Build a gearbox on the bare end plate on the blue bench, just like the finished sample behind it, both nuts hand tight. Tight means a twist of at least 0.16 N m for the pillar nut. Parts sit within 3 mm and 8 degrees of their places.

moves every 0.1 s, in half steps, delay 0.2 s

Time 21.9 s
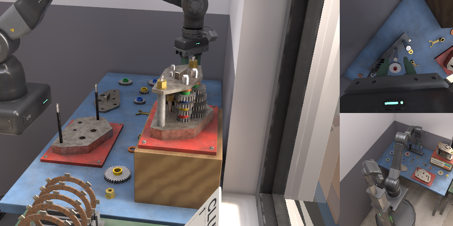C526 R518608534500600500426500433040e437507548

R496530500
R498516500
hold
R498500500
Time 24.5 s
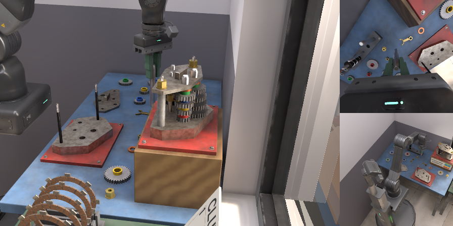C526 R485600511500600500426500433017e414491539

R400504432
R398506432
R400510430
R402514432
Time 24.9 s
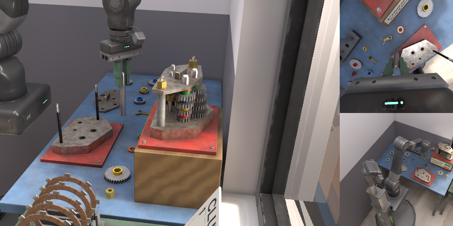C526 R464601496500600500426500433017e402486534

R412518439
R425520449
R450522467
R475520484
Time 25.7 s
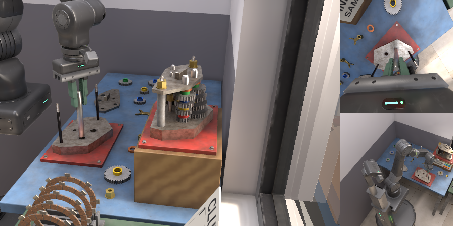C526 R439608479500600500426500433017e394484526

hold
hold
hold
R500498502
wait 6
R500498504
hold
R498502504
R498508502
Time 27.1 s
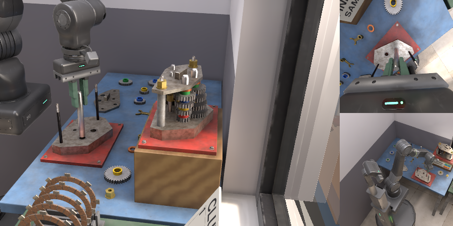C526 R440608479500600500426500433017e395484526

R498516502
R500520502
R500524502
R498526502
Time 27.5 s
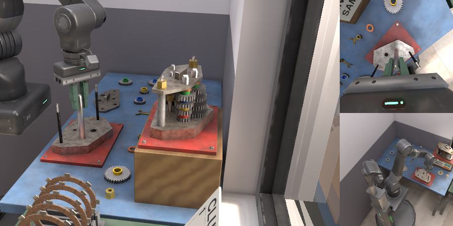C526 R440611479500600500426500433017e396485525

R498520502
R500510502
hold
hold
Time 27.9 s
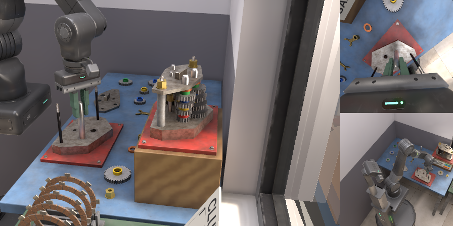C526 R440616479500600500426500433017e399487523

R498500502500502498513
hold
hold
hold
hold
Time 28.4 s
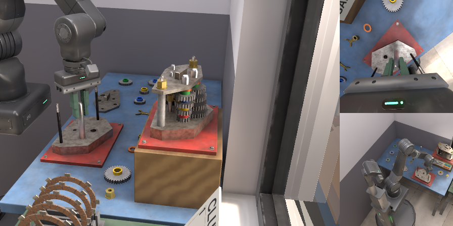C526 R440617479500600500426500433017e400487523

hold
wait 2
R500484502
R500466502
R498438502
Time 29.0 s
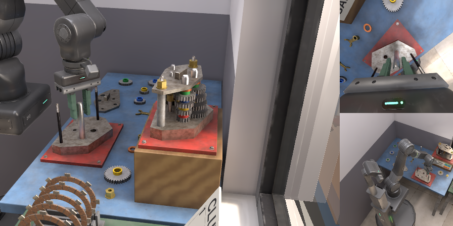C526 R440616480500600500425500433030e400487523

R502418502500498500500
R517416511500496500500
R541430525500494500510
R572454542500490500500
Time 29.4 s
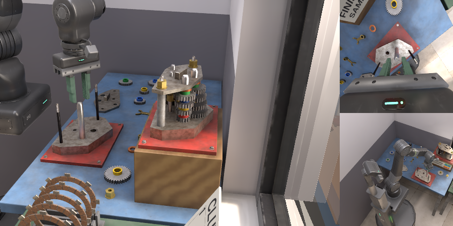C526 R440602480501600500426500433030e392483528

R597474554502488500500
R611492561502486502500
R612502563500484500500
R610510565500484498500
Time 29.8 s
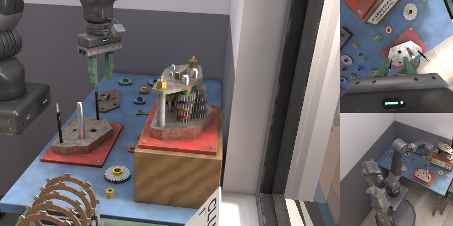C526 R457594489500600500431500427040e393482532

R608514563500486498500
R608520563500486500500
R608522563500486500500
R609524561500486498500
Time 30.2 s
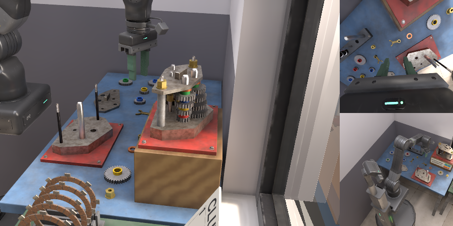C526 R481596502500600500440499420040e407488535

R607528559502486498500
R597530556502486498500
R587528549500488498500
R562522536500492498500
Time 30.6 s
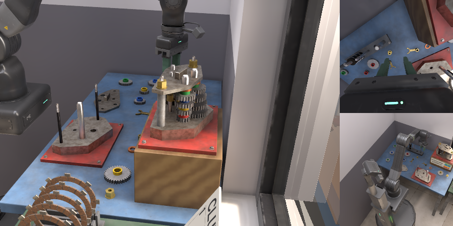C526 R504602515499600500449500414040e425498539

R537518520500496498500
R514508507500498498500
R502502502
hold
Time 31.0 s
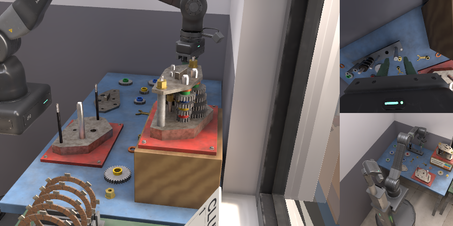C526 R516606522500600500453500412040e435506542

hold
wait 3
R498498498
hold
hold
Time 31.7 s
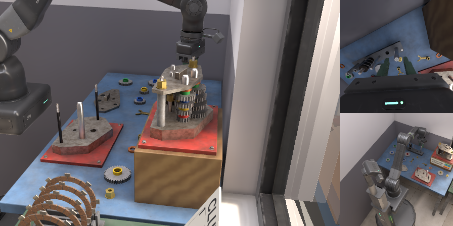C526 R516606522500600500453500412040e436507542

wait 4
R496512500
R496528502
R498538502
R498540502
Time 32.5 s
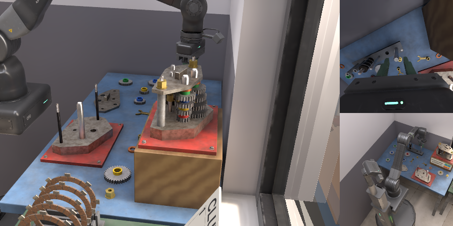C526 R516607522500600500453500412040e436507542

R498536500
R498526500
R498512500
R496506500
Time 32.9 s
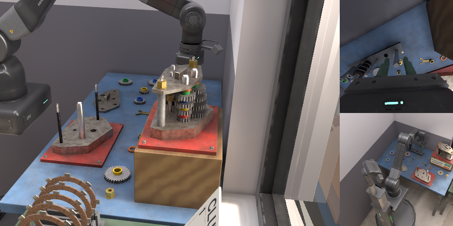C526 R516616522500600500453500412040e439510542

hold
hold
R500498500500500500460
hold
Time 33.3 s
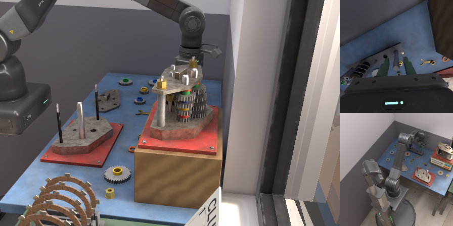C526 R516618522500600500453500412040e440511542

R498498500
hold
hold
hold
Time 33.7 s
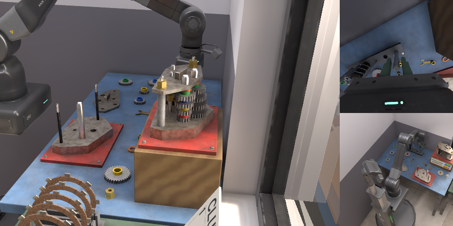C526 R516618522500600500453500412017e440511542

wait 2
R498482500
R498466500
R496444500
R490432497
R465436486
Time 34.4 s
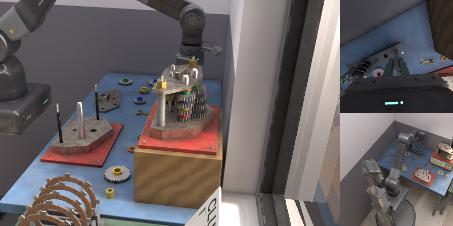C526 R516615522500600500453500412017e439509542

R436448472
R408464458
R389476449
R381486447
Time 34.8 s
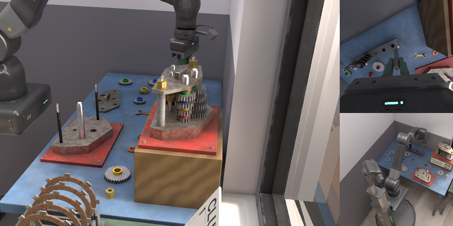C526 R509603519500600500453500412017e430501541

R381492447
R381500449
R381504449
R381508449
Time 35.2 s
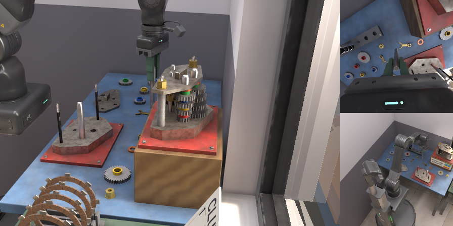C526 R485600508501600500453500412017e413490537

R383514449
R391520451
R406524458
R437526474
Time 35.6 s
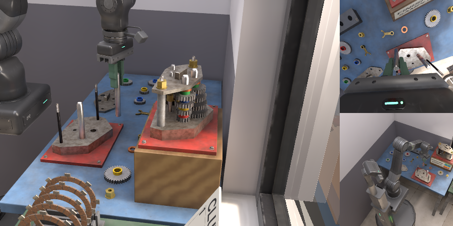C526 R460602497501600500453500411017e399484534

R469524488
R488514495
hold
hold
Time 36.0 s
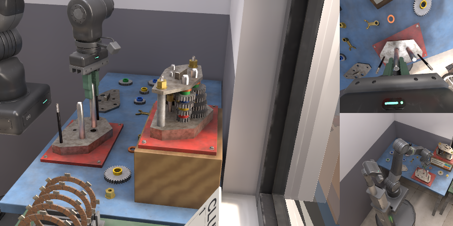C526 R446608490500600500453500412017e395483531

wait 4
R500498502
hold
R500498502
hold
hold
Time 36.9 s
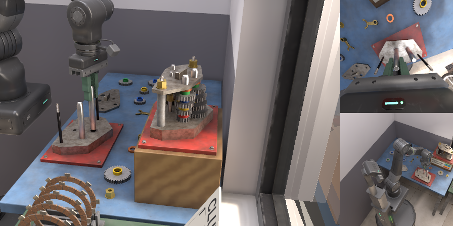C526 R446608490500600500453500412017e395484531

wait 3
R498502502
R498510504
R498516504
R498520502
R498524500
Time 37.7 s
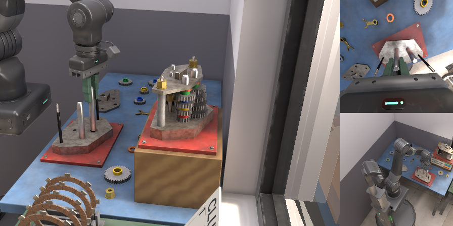C526 R446610491500600500453500412017e396484531

R498528500
R498520502
R500510502
R500502502
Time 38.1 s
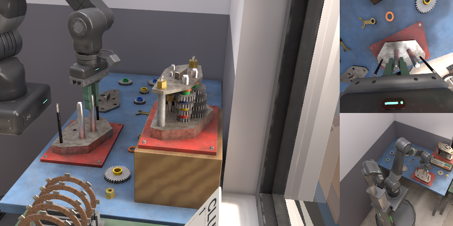C526 R445616490500600500453500412017e400486529

hold
hold
R498500502500500500513
hold
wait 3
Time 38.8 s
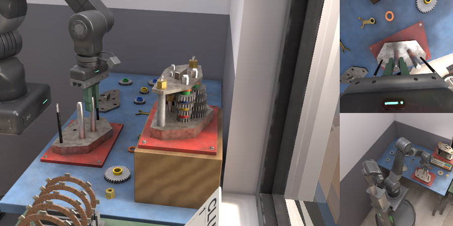C526 R446617491500600500453500412017e401486528

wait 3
R500484500
R500464500
R498434502
R502414504
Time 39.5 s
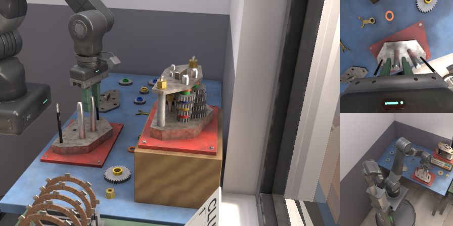C526 R446616491500600500453500412030e400486529

R519416517500504500500
R544434535500510500505
R575460557500516500500
R596478572502520500500
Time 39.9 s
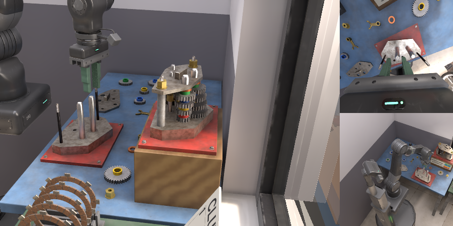C526 R447600492500600500452500412030e390482534

R603496578502520500500
R605506579500520500500
R605514581500522498500
R605518581500522498500
